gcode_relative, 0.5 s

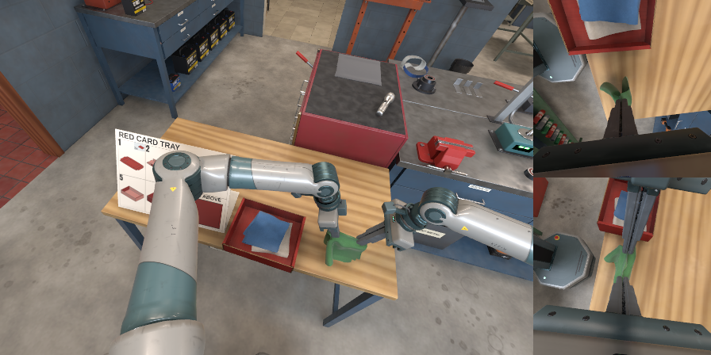R 587 -70 948, 0 33 -95, 100 6 2, 3. L 586 14 948, 3 -39 -92, 100 6 1, 2. Base. Camera 167 178 1650, 62 12 -78, 29 -95 8

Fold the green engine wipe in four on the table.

T1 G91 G1 X33.3 Y0.9 Z-31.7 A0.0 B4.2 C0.0 S0.0
T2 G91 G1 X32.2 Y1.6 Z-32.4 A-0.3 B3.8 C0.0 S0.0
